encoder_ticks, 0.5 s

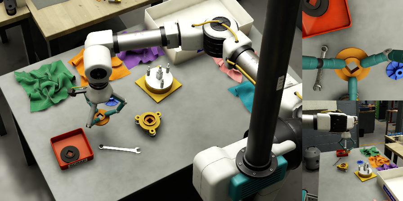R joints 96 2 -95 72 -95 83 -64, 554 159 66, 0 0 -100, 70 -72 0, 27, tips 0 -19 167, 18 10 167, -17 10 167. Torso joints 195. Base. Camera -283 482 1468, 49 -30 -82, -45 -89 6
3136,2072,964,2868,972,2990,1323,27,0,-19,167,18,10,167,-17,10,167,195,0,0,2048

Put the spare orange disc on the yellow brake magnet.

3180,2180,992,2940,1003,3028,1299,12,0,-16,165,12,7,163,-12,6,164,195,0,0,2048
